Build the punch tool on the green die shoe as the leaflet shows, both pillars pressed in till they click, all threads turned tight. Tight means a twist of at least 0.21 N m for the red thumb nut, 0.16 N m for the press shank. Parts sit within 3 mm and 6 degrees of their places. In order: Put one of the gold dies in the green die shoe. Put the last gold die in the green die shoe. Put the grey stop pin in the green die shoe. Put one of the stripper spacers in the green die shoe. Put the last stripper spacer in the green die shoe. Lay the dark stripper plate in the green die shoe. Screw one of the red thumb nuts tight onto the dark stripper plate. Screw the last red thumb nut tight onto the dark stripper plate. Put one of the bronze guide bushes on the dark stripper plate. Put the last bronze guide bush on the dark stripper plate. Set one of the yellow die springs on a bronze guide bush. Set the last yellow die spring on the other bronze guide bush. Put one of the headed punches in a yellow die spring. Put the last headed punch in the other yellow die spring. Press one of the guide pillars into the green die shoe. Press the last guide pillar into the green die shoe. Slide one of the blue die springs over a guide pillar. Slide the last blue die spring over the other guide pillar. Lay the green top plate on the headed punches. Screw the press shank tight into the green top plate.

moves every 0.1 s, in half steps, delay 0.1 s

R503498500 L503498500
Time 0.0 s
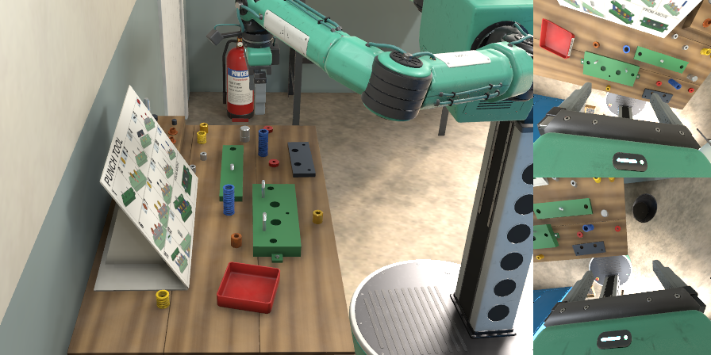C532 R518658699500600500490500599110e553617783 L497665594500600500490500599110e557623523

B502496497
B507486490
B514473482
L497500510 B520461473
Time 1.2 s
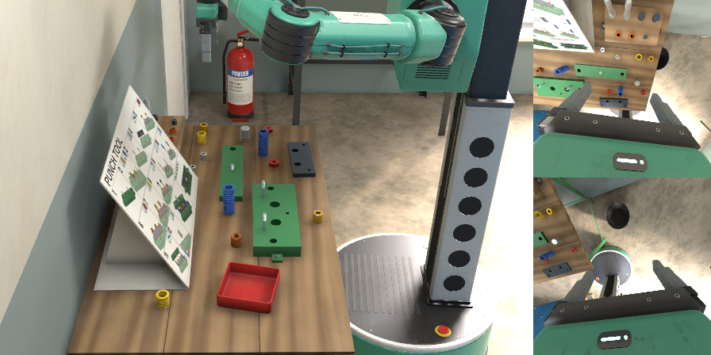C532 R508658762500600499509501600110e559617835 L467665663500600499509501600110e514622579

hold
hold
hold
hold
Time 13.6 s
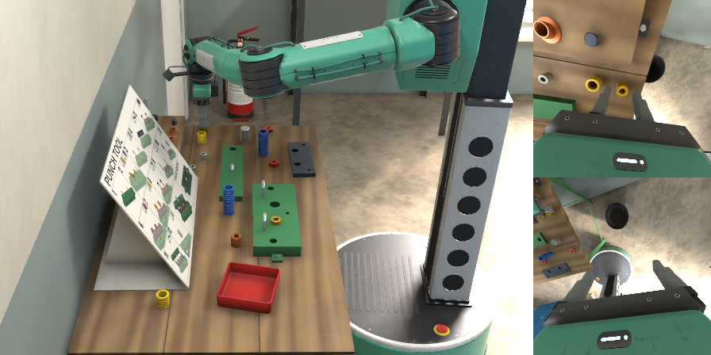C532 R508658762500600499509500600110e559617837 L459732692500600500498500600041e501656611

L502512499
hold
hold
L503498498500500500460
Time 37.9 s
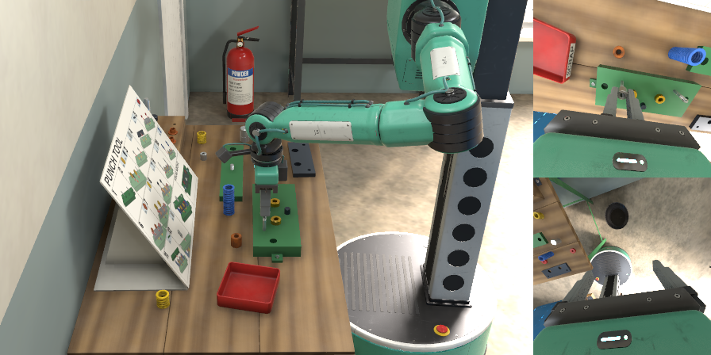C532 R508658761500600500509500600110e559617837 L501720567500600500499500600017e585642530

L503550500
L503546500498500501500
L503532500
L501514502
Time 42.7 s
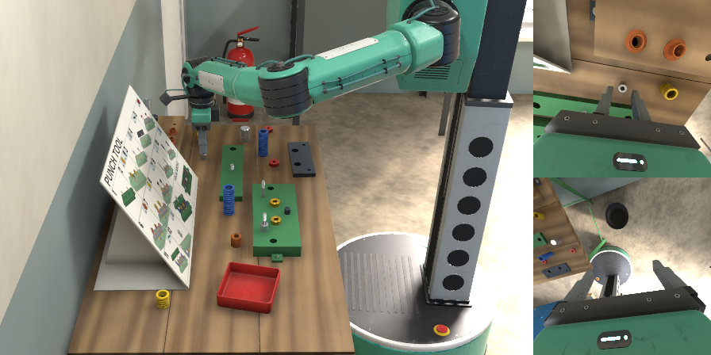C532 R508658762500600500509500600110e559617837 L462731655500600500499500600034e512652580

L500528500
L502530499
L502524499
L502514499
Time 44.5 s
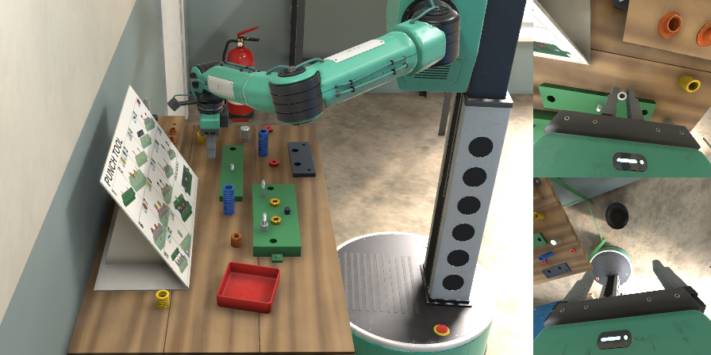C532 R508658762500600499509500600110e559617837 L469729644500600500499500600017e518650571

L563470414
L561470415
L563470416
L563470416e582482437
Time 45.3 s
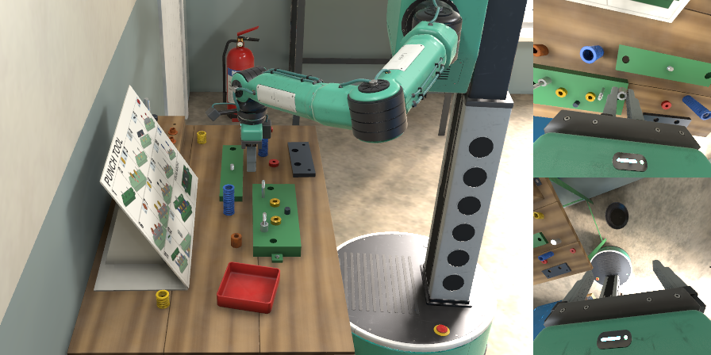C532 R508658761500600500509500600110e559617837 L495717608500600500499500600017e553643540

L533496458
L519508476
L508508491
hold
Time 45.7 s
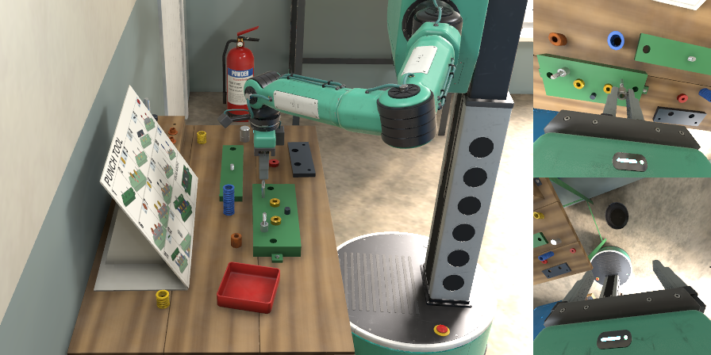C532 R508658761500600500509500600110e559617837 L501717599500600500499500600017e566643535

L501498502
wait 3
L501498502
hold
L501498502
hold
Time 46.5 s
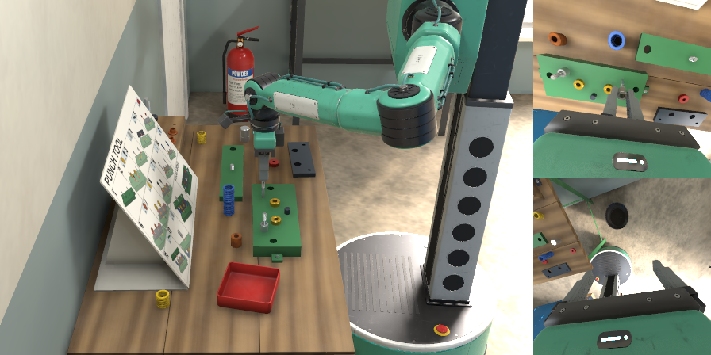C532 R508658761500600500509500600110e559617837 L501717600500600500499500600017e566643535

hold
L503504500
L503512500
L501516502
L501520502
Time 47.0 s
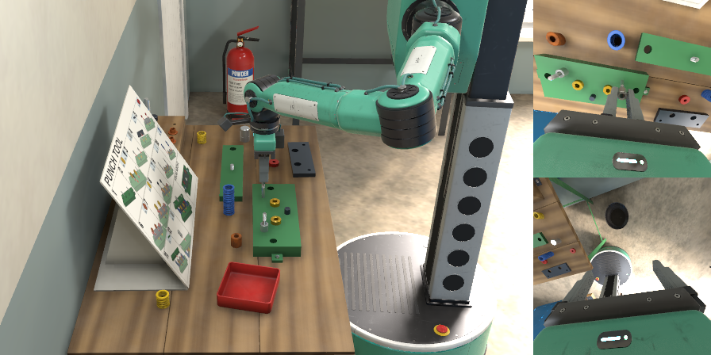C532 R508658761500600500509500600110e559617837 L501719600500600500499500600017e566643535

L503536500
L503550500
L501546502
L501534502
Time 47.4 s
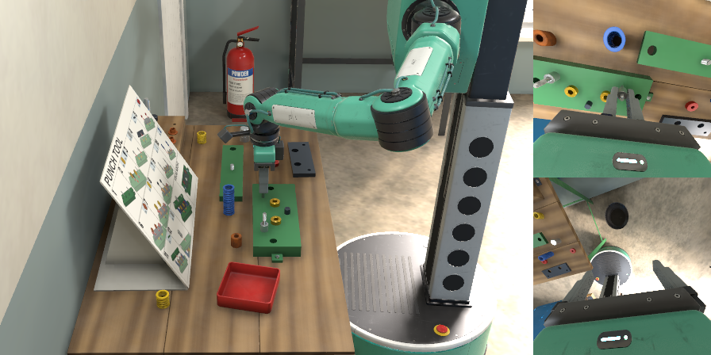C532 R508658761500600500509500600110e559617837 L501727600500600500499500600017e564645536

L503516500
hold
hold
hold
L502500499500500500511
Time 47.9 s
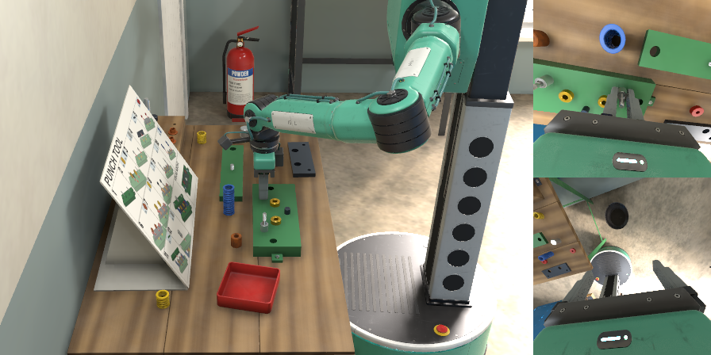C532 R508658762500600500509500600110e559617837 L501731600500600500499500600017e563646536

hold
hold
hold
L501494502
L501478502500504500500
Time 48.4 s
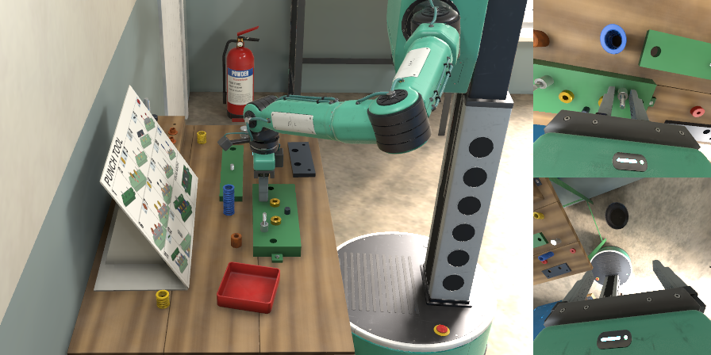C532 R508658761500600500509500600110e559617837 L501731600500600500499500600028e563646536

L504458502500512500500
L516432501500530500500
L529414506500546500540e524478489
L550422520500554500540e526480491
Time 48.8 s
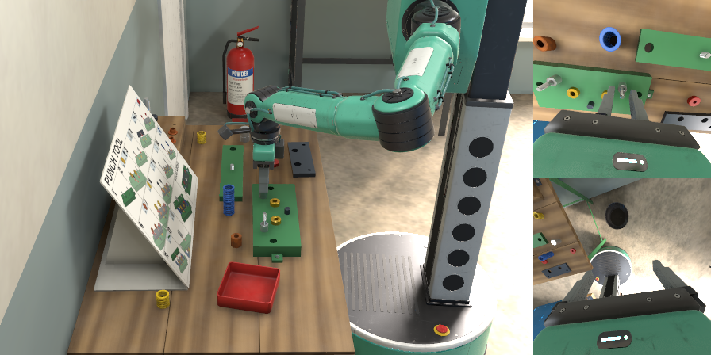C532 R508658761500600500509500600110e559617837 L502723600500600500510500600028e566644535

L567442543500558500538
L566474566500560500500
L556500583500558500500
L547520594500558500500
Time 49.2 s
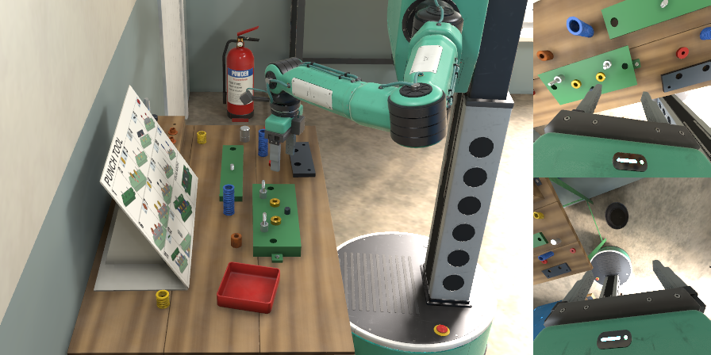C532 R508658761500600500509500600110e559617837 L514710608500600500549500587074e569642534

L537530597500558500500e409508538
L533536598500558500500e396514552
L527536597502556499500e395518560
L524536597502556499500e395522570
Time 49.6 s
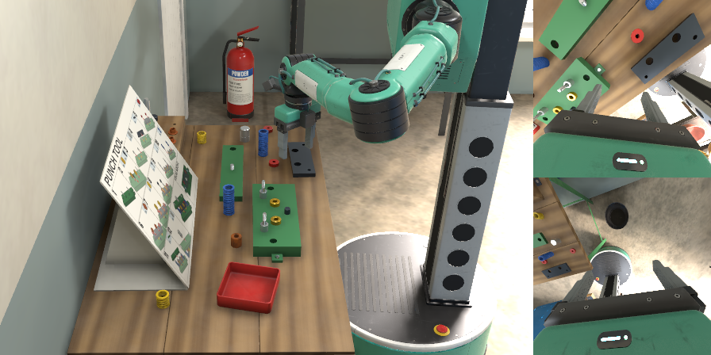C532 R508658762500600500509500600110e559617837 L521715625499600500578501563074e551644541

L520536595500556500500
L517536587500552500500
L512534570502544499500
L509528546503532500500
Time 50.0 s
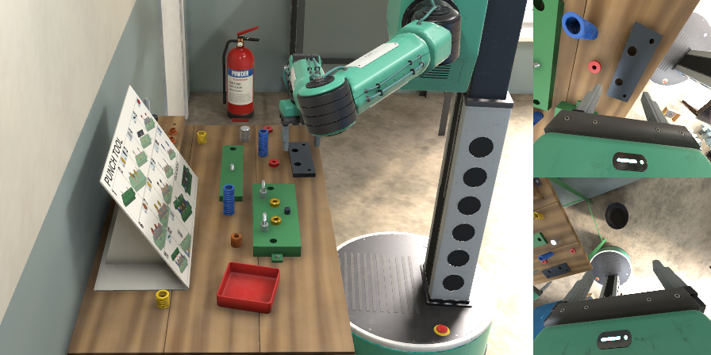C532 R508658762500600500509500600110e559617837 L526725648500600499598500522074e530649557

L505522521501518502500
L502512506500508500500
L503504500
hold
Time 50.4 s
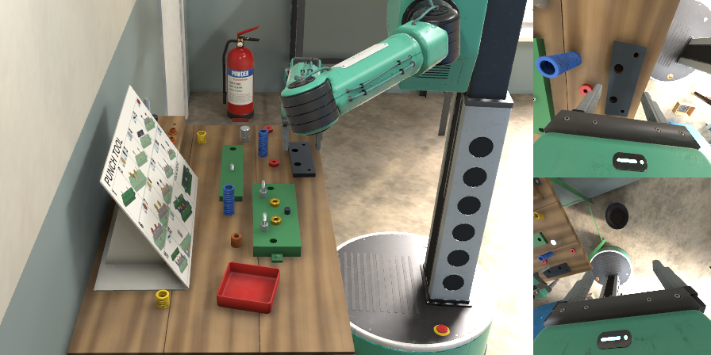C532 R508658762500600500509500600110e559617837 L527730654500600500600500505074e524653564

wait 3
L502498499
hold
hold
L502518499
L502536499
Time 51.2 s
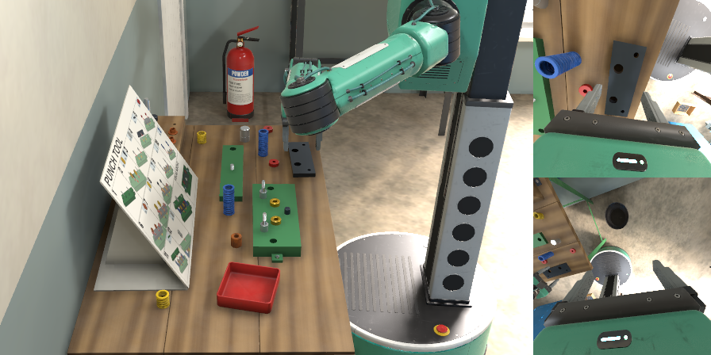C532 R508658762500600500509500600110e559617837 L527730654500600500600500505074e524653564

L502540499
L502532499e498514504
L502518499e496504505
hold
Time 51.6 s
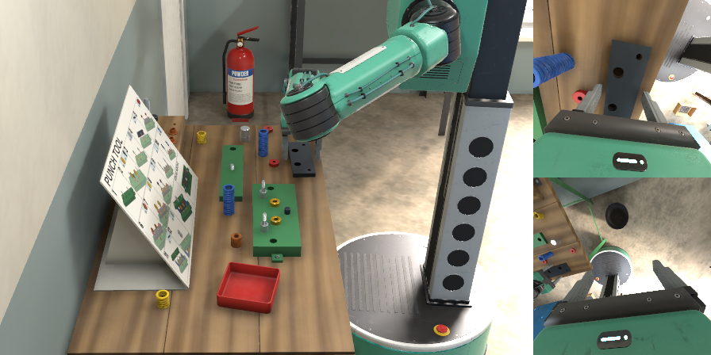C532 R508658762500600500509500600110e559617837 L527737654501600500600499505074e524657565

hold
L500498500501500502460
L500498500501500502460
L502498499500500500460
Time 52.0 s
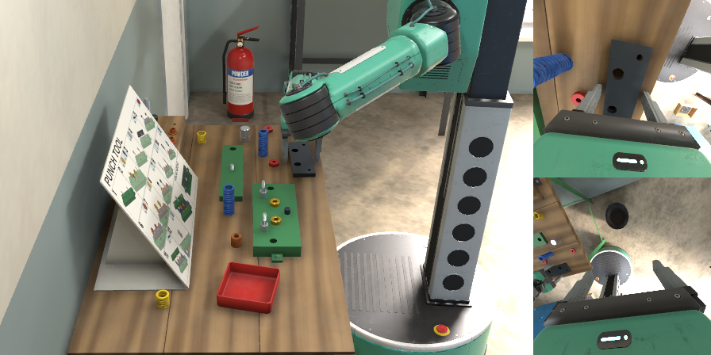C532 R508658762500600500509500600110e559617837 L527738654500600500600500505070e524657565

L502498499500500500490
L502498499500500500490
L502498499500500500490
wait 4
L503480498500488500500
L502458493500468500500
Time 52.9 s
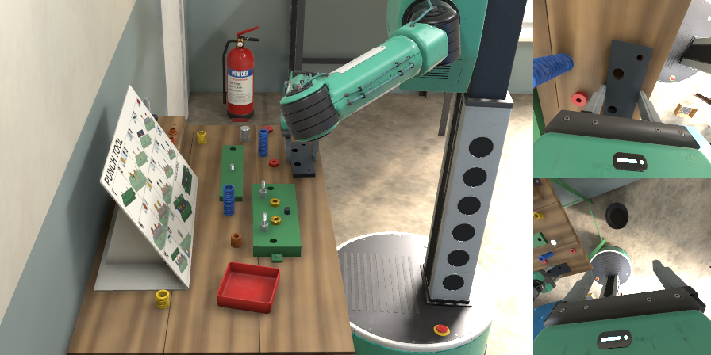C532 R508658762500600500509500600110e559617837 L527738654500600500600500505058e524657565

L503432478500440500500
L506416458500416500500
L508420434500402500500e569462432
L507436418498400501500e586468424
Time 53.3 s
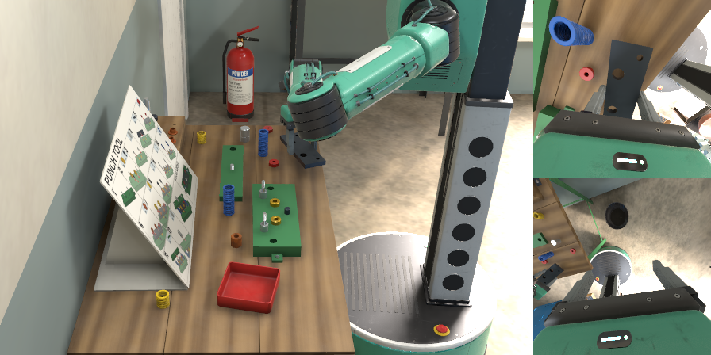C532 R508658762500600500509500600110e559617837 L527727649500600500590500544058e530653558

L501456410498402501500e598474425
L495466406500400500500e608474430
L489472404500398500500
L483478406500402500500
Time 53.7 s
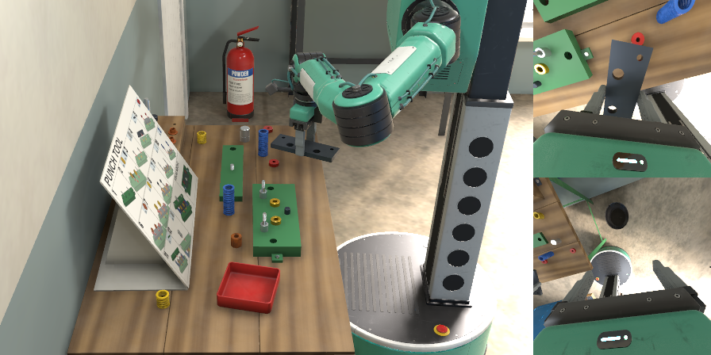C532 R508658761500600500509500600110e559617837 L527717631500600500535500594058e551646542

L475482406500402500500
L470484405500400500500
L463484410498402501500
L457484412498400501500
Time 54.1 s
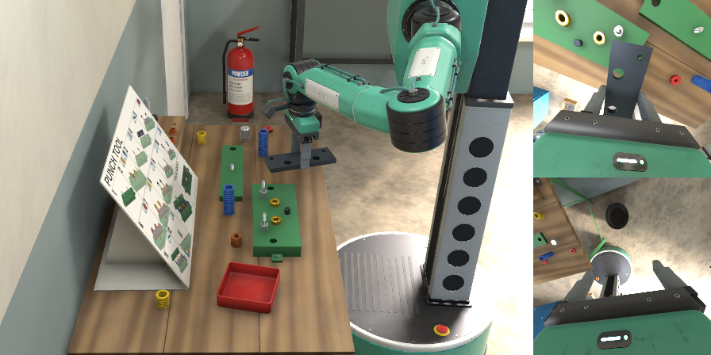C532 R508658761500600500509500600110e559617837 L522714610500600501463500593058e572644533

L451486417498402501500
L448490419500402500500
L449500431500410500500
L457510445498422501500
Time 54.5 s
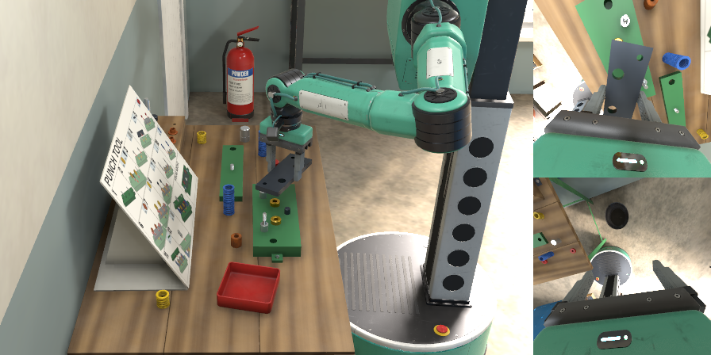C532 R508658761500600500509500600110e559617837 L511712592500600500410500543058e581642531

L475516469498446501500
L489516488498466501500
L499506498500486500500
L502496503500496500500
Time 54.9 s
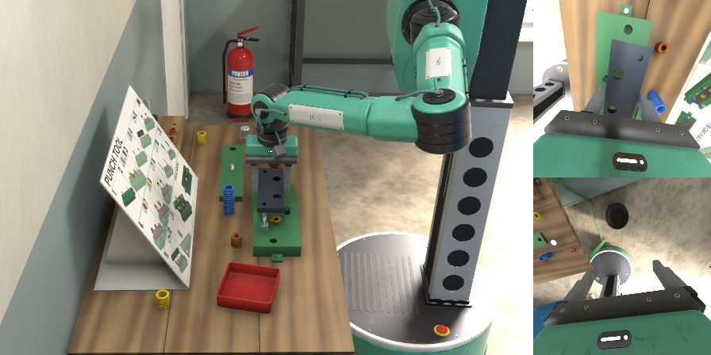C532 R508658761500600500509500600110e559617837 L505717583500600500400500500058e580643531

L502492503
hold
hold
hold
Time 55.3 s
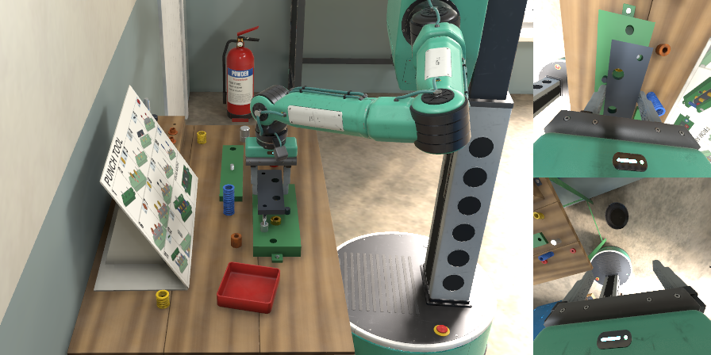C532 R508658761500600500509500600110e559617837 L504717583500600500400500499058e580643531

L504492505
hold
hold
L502492503
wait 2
L503496500
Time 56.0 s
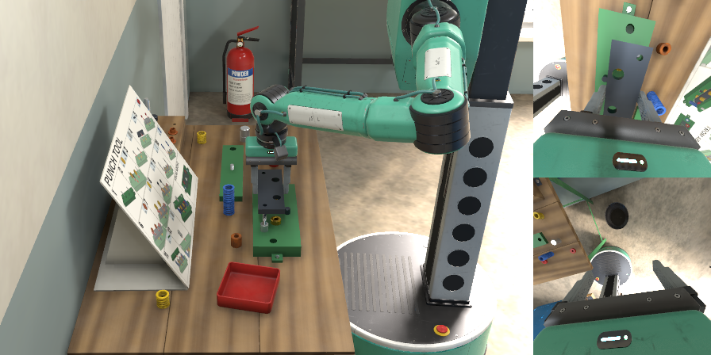C532 R508658761500600500509500600110e559617837 L505717584500600500400500499058e580643531

L503502500498500501500
L503504500
L501504502
L501504502
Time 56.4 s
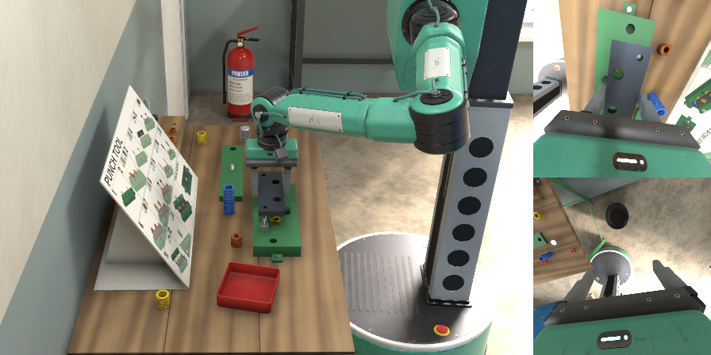C532 R508658761500600500509500600110e559617837 L505719583500600500400500499058e580643531

L501504502
hold
hold
hold
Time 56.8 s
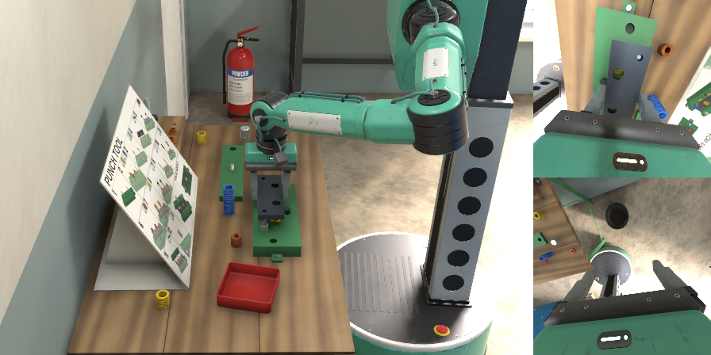C532 R508658761500600500509500600110e559617837 L504721583500600500400500499058e579643531

L504506502
L504518502
L501522502
L501516502
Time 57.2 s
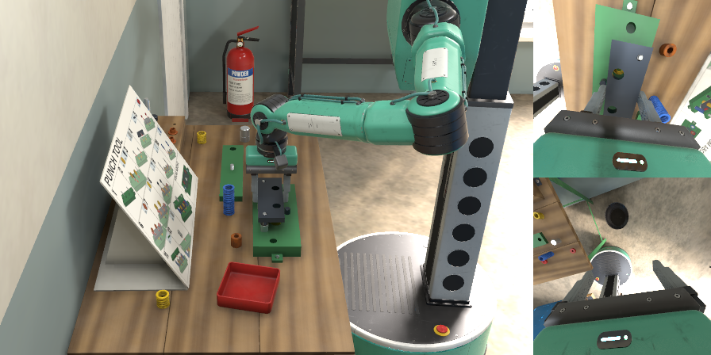C532 R508658761500600500509500600110e559617837 L505724583500600500400500499058e579644531

L503506500
hold
hold
hold
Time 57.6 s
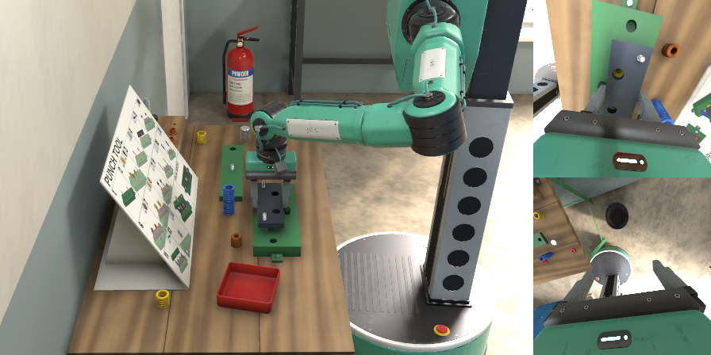C532 R508658761500600500509500600110e559617837 L505727583500600500400500499058e578644531

L501500502500500500510
hold
hold
hold
L503494500
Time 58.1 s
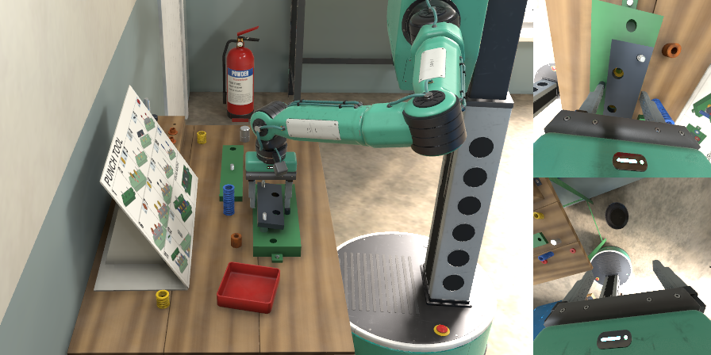C532 R508658761500600500509500600110e559617837 L505727583500600500400500499068e578644532

L502476503500502500500
L503456508500506500500
L504440532500510500500e488490501
L505436561500514500476e469492505
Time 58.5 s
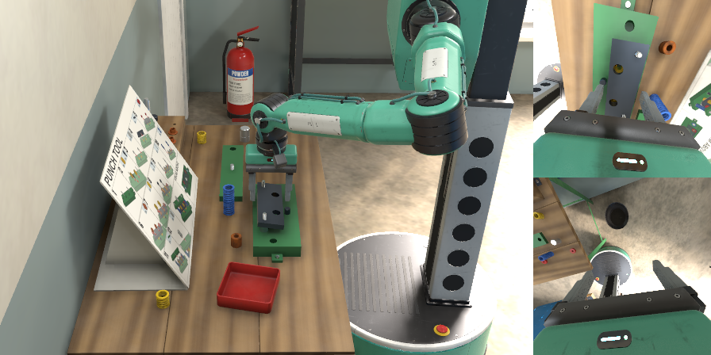C532 R508658761500600500509500600110e559617837 L505721584500600500400500501068e579644531

L507456590500518500500e445500513
L509486606500518500500e425504520
L509510610500518500500
L508524611500518500500
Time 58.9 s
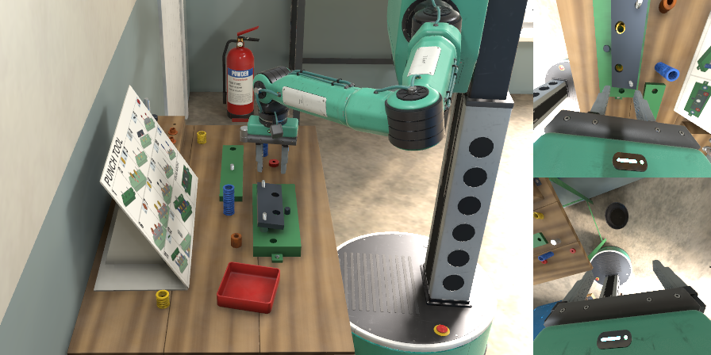C532 R508658762500600500509500600110e559617837 L506714604500600500401500514044e569643534

L508532608500518500500
L510534607500518500500
L510536607502518499500
L509536603502518499500e409524562
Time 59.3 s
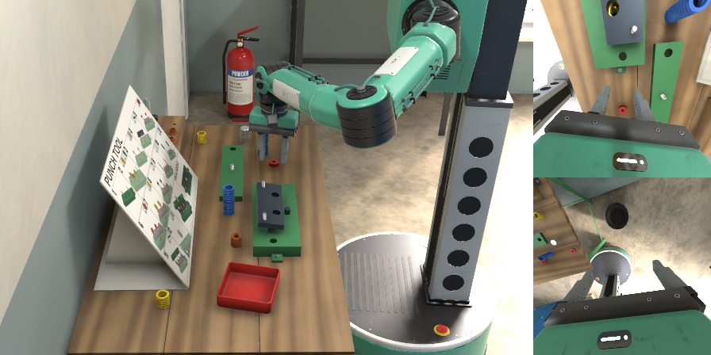C532 R508658761500600500509500600110e559617837 L507721627500600499404500527044e549647543

L507534594500516500500e418524563
L505532581501514502500e432524560
L505530554501510502500
L505524526502506499500
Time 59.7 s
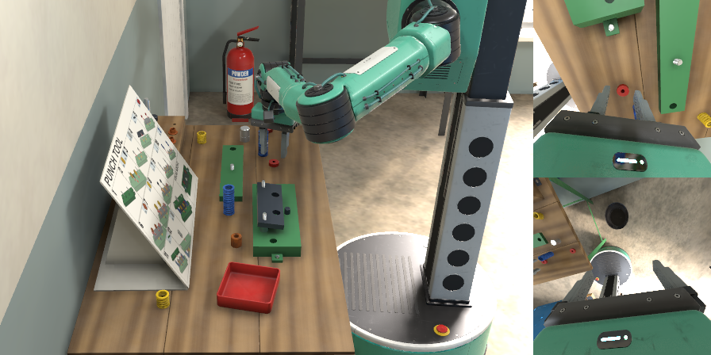C532 R508658762500600500509500600110e559617837 L508729646500600500407500538044e531653556

L503512508
hold
hold
hold
hold
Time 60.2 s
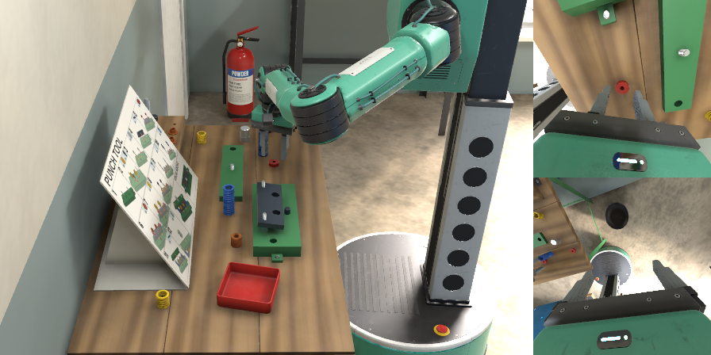C532 R508658762500600500509500600110e559617837 L508731648501600500408501539044e529655559

L502500499
L502500496
hold
hold
hold
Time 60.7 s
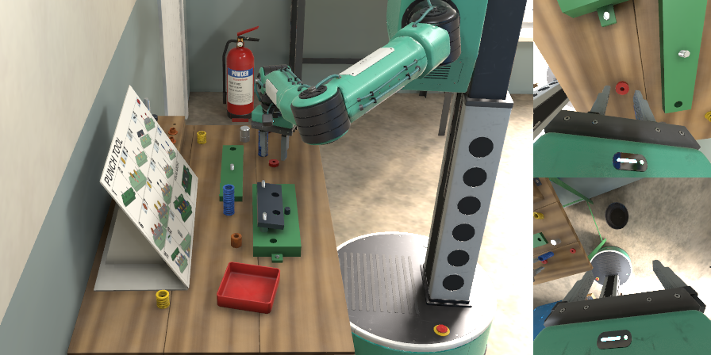C532 R508658762500600500509500600110e559617837 L508732647501600500408501539044e529655559

L501512502
L501526502
L503528500
L502522499500500503500
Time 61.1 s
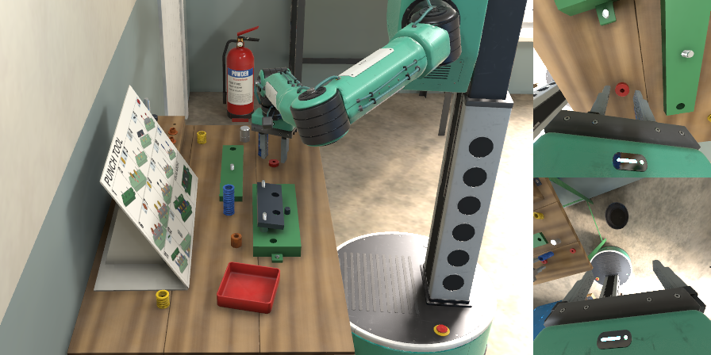C532 R508658762500600500509500600110e559617837 L508734647501600500408501539044e529657559

L502512499
hold
hold
L500498500500500500460
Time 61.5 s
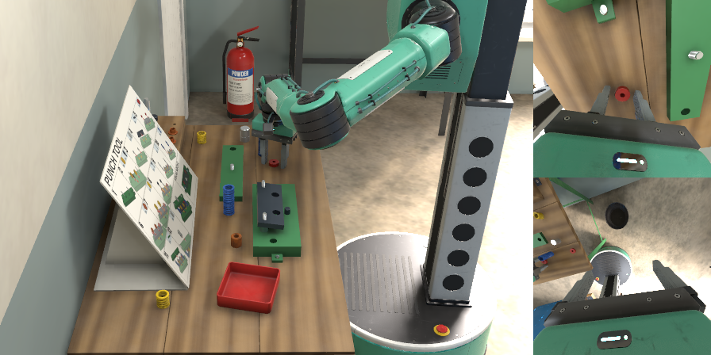C532 R508658762500600500509500600110e559617837 L508738647500600500408500539044e529658560

L500498500500500500460
L502498499500500500465
hold
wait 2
L503482498500496500500
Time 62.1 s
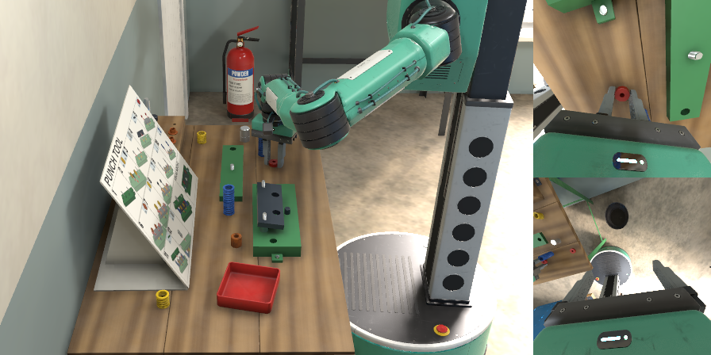C532 R508658762500600500509500600110e559617837 L508738647500600500408500539026e529658560

L506462491500490500500
L511444467500482500500
L519440441500476500500e551462448
L521446417500472500500e574460432
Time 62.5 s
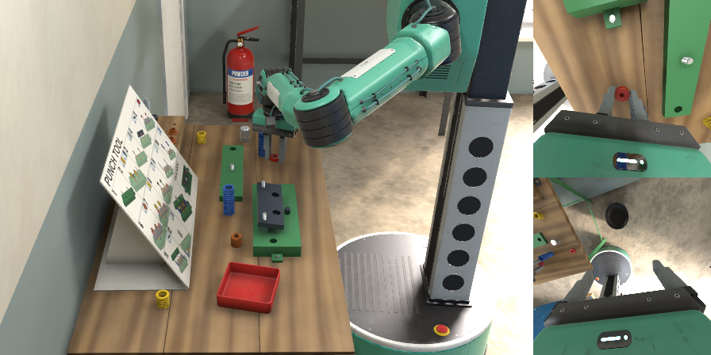C532 R508658762500600500509500600110e559617837 L509731645500600500406500533026e532655556

L523460406500470500500e589468432
L519472401500470500500
L512478399500470500500
L507484398499470498500
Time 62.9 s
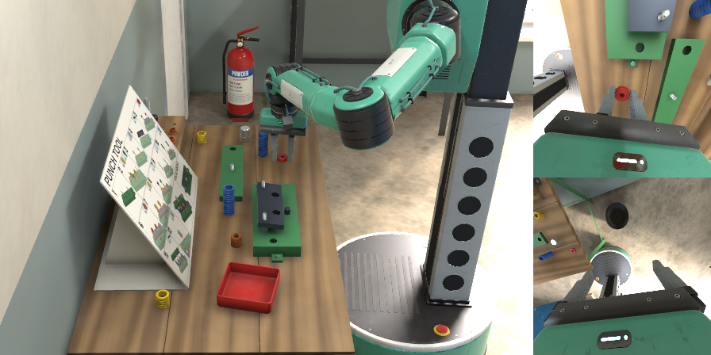C532 R508658761500600500509500600110e559617837 L513722626499600500401499512026e551648542

L499486398499470498500
L494486398498470501500
L489486398498470501500
L483486400500470500500
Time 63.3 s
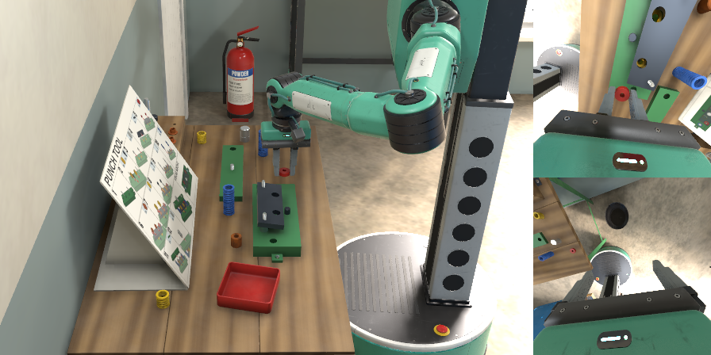C532 R508658762500600500509500600110e559617837 L513719604500600500401500489026e572644533

L477486402500470500500
L472486401498470501500
L467486405497472500500
L468492417499474498500
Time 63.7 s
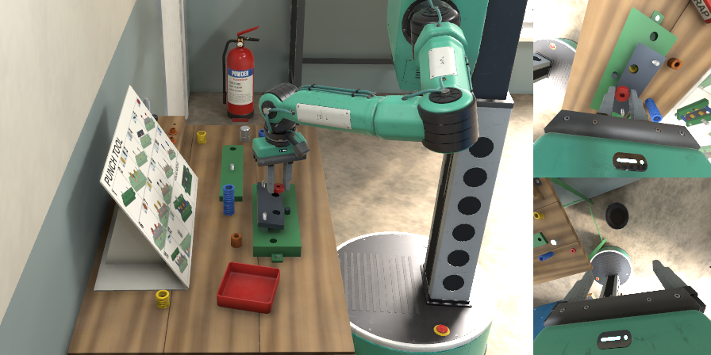C532 R508658761500600500509500600110e559617837 L508716582500600500405500468026e584642530

L470496433500478500500
L481504457498484501500
L491510477498490501500
L498508494
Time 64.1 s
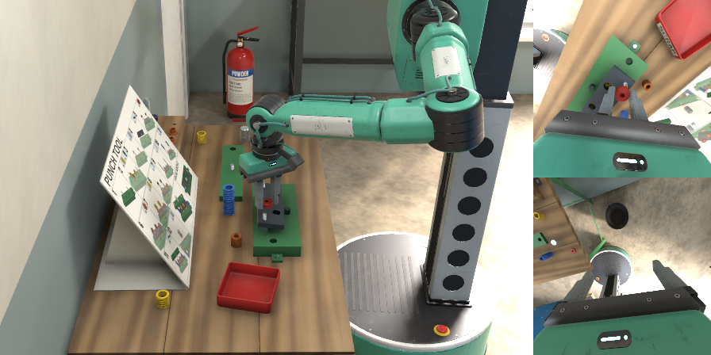C532 R508658761500600500509500600110e559617837 L502716567501600500412501453026e586642530

L500502500
hold
hold
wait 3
L501496504
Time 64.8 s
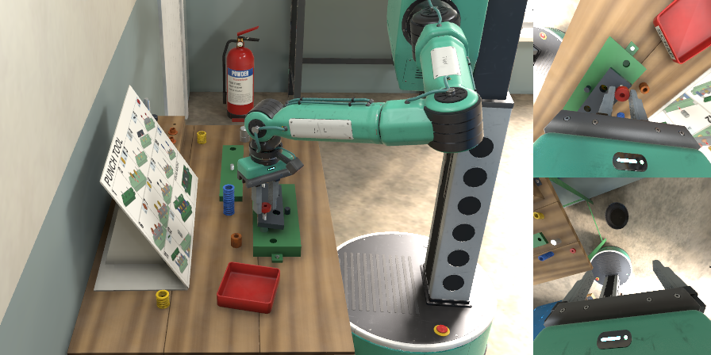C532 R508658761500600500509500600110e559617837 L501717566500600500413500451026e585642530

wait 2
L503498500
hold
L503502500
L501506502498500501500
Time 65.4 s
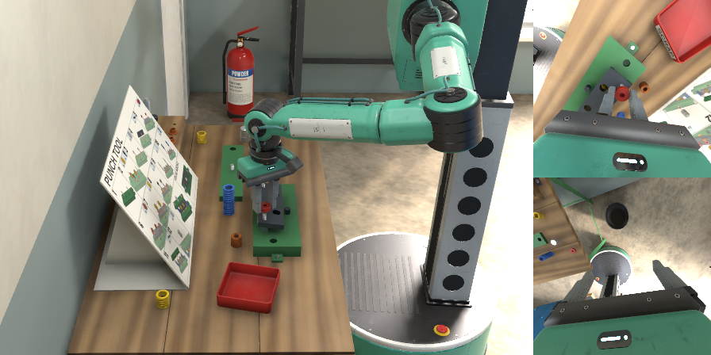C532 R508658761500600500509500600110e559617837 L501717567500600500413500451026e585642530

L501510502
L502512503
L503514500
L503516500
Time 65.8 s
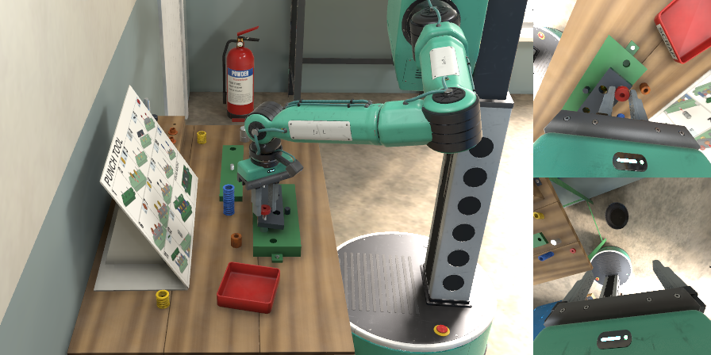C532 R508658761500600500509500600110e559617837 L501720567500600499413500451026e585642530

L503512500
L501504502
hold
hold
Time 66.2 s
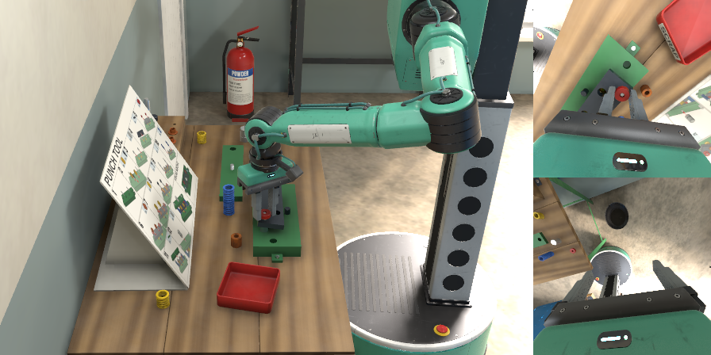C532 R508658761500600500509500600110e559617837 L501722567500600499413500451026e584642530

hold
L503500500500548500500
L503500500500594500500
L503500500498616501500
L501500502498616501500
